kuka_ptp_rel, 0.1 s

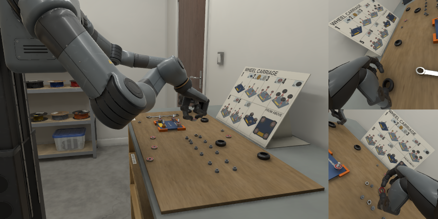R joints 32 30 -60 109 10 -77 61, 524 6 992, 0 0 -100, 98 21 0, 7, tips 17 29 108, 25 60 110, 6 45 63, -14 43 57. L joints 32 55 -28 61 91 -56 -51, 629 435 942, 0 -1 -100, -76 65 0, 27, tips 17 -16 108, 27 -76 109, 6 -44 75, -13 -40 67. Torso joints 809. Base. Camera 243 -835 1243, 19 95 -23, 98 -19 0

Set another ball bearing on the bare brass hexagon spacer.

R: PTP_REL {A1 0.66, A2 -3.25, A3 -1.94, A4 -1.10, A5 -1.92, A6 -2.70, A7 2.87}
R: GRIP(0.0)
L: PTP_REL {A1 0.33, A2 -0.23, A3 0.01, A4 -0.78, A5 0.13, A6 -0.16, A7 -0.52}
L: GRIP(27.4)
